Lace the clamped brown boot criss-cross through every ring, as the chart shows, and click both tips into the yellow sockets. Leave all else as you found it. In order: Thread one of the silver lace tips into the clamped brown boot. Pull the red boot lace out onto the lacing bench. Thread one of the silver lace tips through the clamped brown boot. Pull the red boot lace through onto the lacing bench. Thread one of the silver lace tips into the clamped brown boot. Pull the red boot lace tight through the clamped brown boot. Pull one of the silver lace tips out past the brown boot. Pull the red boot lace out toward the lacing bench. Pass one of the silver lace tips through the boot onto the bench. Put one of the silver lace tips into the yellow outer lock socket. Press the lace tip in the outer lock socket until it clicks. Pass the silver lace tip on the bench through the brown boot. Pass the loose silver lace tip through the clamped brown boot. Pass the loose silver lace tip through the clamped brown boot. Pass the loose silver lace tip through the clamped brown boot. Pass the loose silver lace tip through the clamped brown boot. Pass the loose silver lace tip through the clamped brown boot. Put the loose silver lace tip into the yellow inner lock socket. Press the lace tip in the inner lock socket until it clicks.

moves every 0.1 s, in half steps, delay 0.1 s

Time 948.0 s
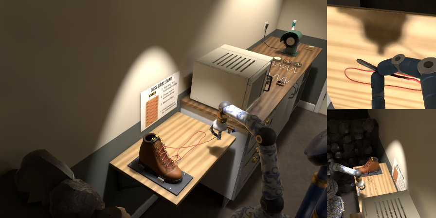C533 R593779607497599516412505452058t500407637i508499631m491499631e631711525

hold
hold
hold
R500500502
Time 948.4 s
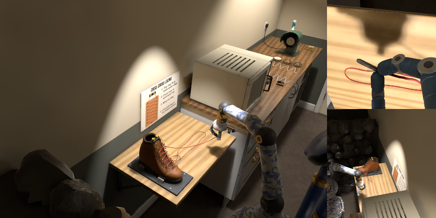C533 R593779607497599516412505452058t500407637i508499631m491499631e631711525

R505498503
R509498504
R509498504
R509500504
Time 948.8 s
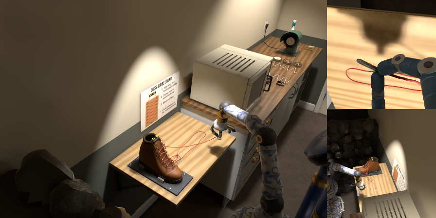C533 R594779608497599516412505452058t500407637i508499631m491499631e632711525

R509498504
R512498506
R512498506
R510500506
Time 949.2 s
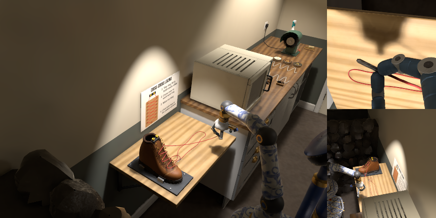C533 R596779609497599516412505452058t500407637i508499631m491499631e632711525

R509498504
R511498504
R511498504
R512498506500502500500
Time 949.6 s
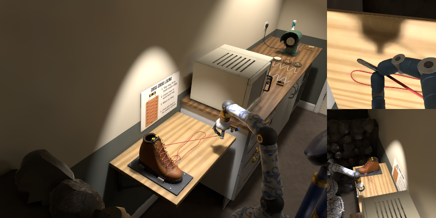C533 R598778610497599516412505452058t500407637i508499631m491500631e633711526

R512498506
R512500506
R512500507
R514500507
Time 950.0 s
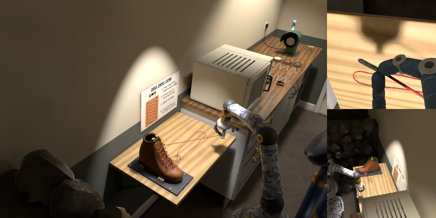C533 R599778610497599516412505453058t500407637i508500631m491501631e633711526

R498500499
hold
hold
hold
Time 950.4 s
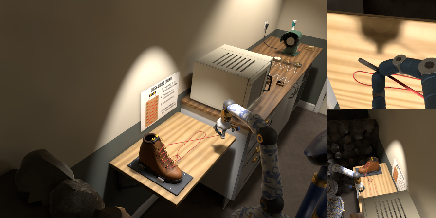C533 R599778610497599516412505453058t500407637i508500631m491501631e633711526

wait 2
R489498496501498504500
R473494492501496506500
R449484485504490509500
R425478478507486513500
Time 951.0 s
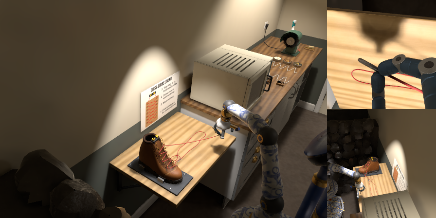C533 R597778610495598517412503452058t500407637i508500631m491500631e633711525

R412474473508484515500
R407474472508484517500
R405472471510484516500
R405472471510484516500
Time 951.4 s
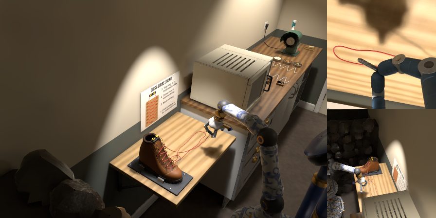C533 R580773605484596520418498443058t500407637i508499631m491500631e632710522

R405472471510484516500
R405474473512484516500
R407472470512486516500
R408472468512486516500
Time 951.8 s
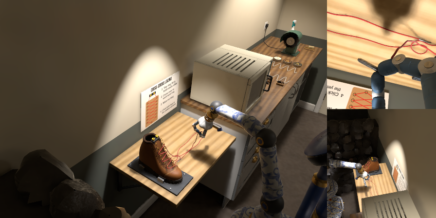C533 R560767599471592525425494434058t500407637i508499631m491500631e629709520

R414474465510486516500
R421476461510486516500
R428478457508486517500
R436478455508488515500
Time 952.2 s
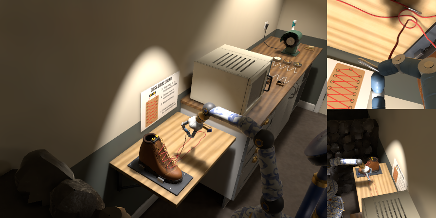C533 R541761591459587528433492426058t500407637i508499631m491500631e626709518

R442478454506488515500
R441478450506488515500
R444478452506488515500
R443478450508490515500
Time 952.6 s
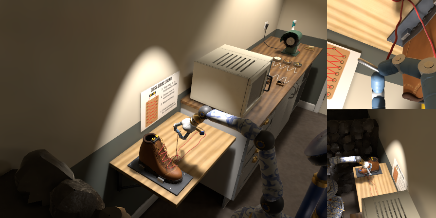C533 R528757581447580528441489420058t500407637i508499631m491500631e626708515

R447480451507490513500
R452482452507492511500
R459488456504494509500
R463490457503496505500
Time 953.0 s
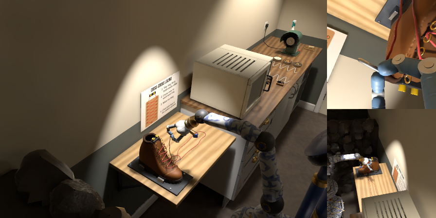C533 R517752571439574528447488416058t500407637i508499631m491500631e625708512

R468492460505496503500
R470494460505496503500
R475496465505498503500
R482496474503498503500
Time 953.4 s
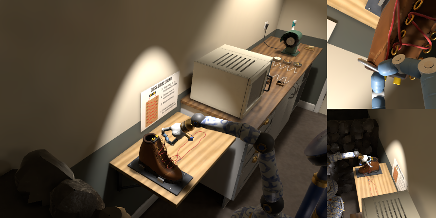C533 R510751562436571528450489414058t500407637i508499631m491500631e623708509

R489498486
R497498495
hold
hold
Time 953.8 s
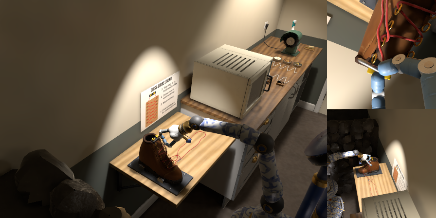C533 R507750559434570529451489413058t500407637i508499631m491500631e623708508

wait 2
R498502492505504497500
R494504485509510496500
R490504474515516494500
R486502468517518494500
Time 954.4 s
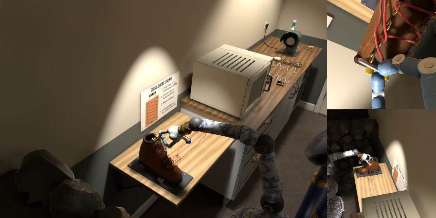C533 R507751557436570533448493415058t500407637i508499631m491500631e622707507

R482500465517518494500
R476500467516516496500
R471500466514512499500
R469500464513510501500
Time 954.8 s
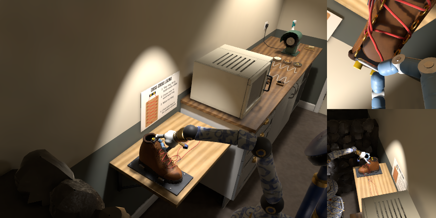C533 R504751551444568548438504421058t500407637i508499631m491500631e617708502

R467500463511508502500
R467502463509508502500
R464500459
R461500458504504501500
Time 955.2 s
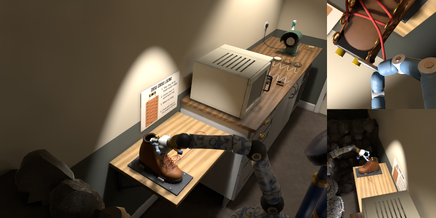C533 R497751544447563556433510426058t500407637i508499631m491500631e611711498

R461502458504502501500
R461502458504502501500
R469500466502502501500
R478502474
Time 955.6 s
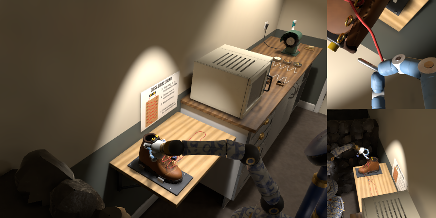C533 R489751535448562559432511428058t500407637i508499631m491500631e603715495

R489500486500500502500
hold
hold
hold
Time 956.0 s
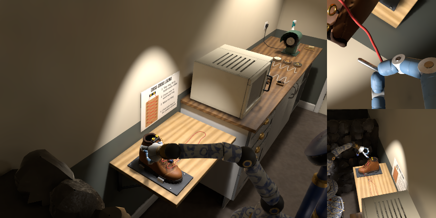C533 R486751531448561560431511428058t500407637i508499631m491500631e600716494

hold
hold
hold
hold
